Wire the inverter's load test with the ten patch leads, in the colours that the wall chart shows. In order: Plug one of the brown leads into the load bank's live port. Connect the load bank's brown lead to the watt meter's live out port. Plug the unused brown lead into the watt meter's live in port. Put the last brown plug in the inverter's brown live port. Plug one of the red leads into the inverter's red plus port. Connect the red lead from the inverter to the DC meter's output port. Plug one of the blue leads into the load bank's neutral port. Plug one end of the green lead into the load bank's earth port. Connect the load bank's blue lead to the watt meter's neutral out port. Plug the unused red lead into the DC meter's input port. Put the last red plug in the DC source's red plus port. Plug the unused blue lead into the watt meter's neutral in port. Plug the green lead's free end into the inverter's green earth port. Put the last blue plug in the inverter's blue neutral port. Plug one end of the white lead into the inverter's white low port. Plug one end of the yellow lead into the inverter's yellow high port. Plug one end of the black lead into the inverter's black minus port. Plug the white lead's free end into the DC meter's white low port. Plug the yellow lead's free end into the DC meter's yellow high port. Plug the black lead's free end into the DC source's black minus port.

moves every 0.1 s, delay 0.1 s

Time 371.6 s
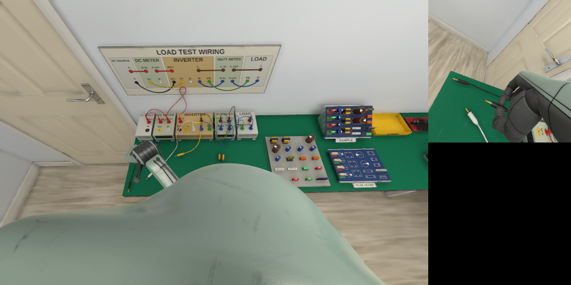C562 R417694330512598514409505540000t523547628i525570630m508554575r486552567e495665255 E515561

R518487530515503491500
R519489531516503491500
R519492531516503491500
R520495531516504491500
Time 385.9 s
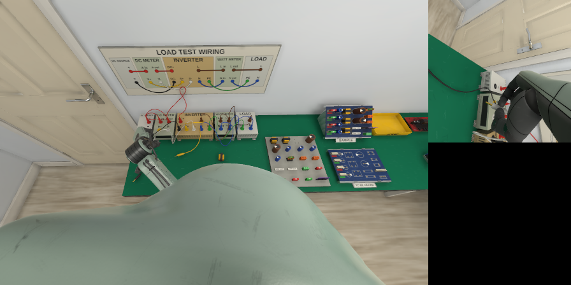C562 R428687360539576551419502559000t523544628i527567631m508554575r487552567e492664258 E515561

R506498526515502490500t503517491i503484490
R506500526515502490500t503518489i502482487
R507501527515501490500t504521487i504480486
R507501527515501490500
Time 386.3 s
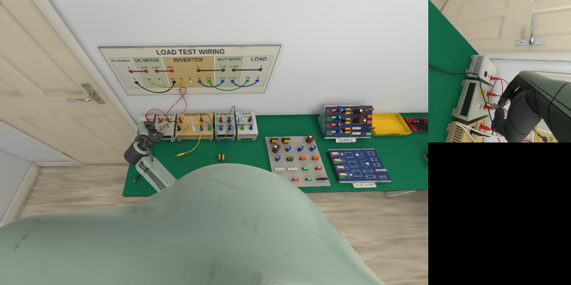C562 R431686372551556565421501562000t523544628i525567631m508554575r487552567e489663260 E515561

R507501526514501490500
R507501526514501490500
R507502525513501491500
R505508517508501494500
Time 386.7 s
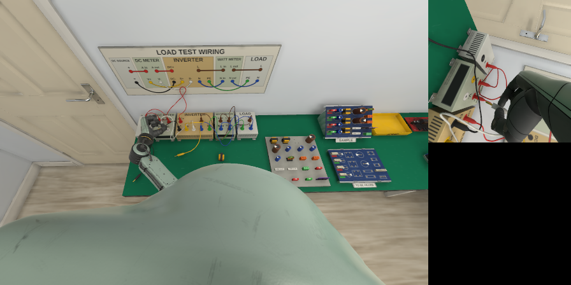C562 R435685384559534573423500563000t523544628i525567631m508554575r487552567e487662263 E515561

R503514509504500497500
R502511504t503519489i504482488
R501504501501500500500t502515492i503486491m500500499r500501499
Rt502511494i502489493m500501498
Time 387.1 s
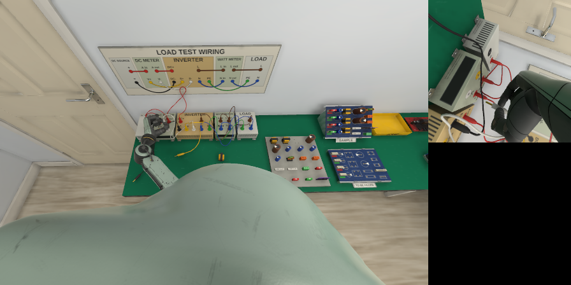C562 R435689385560531573423499564000t523544628i525567631m508554575r487552566e486662265 E515561

Rt502508496i502491495m500500499
hold
R500502499m500499501r500499501
R501508496500500499500
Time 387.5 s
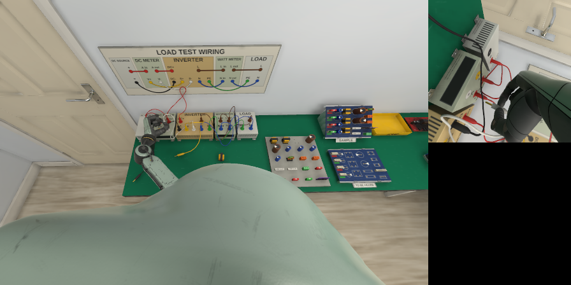C562 R435689385560532573423499564000t524544628i526567631m508554574r487552566e486662264 E515561

R501513493501499498500
R501515492501499497500
R501515493
R501515496
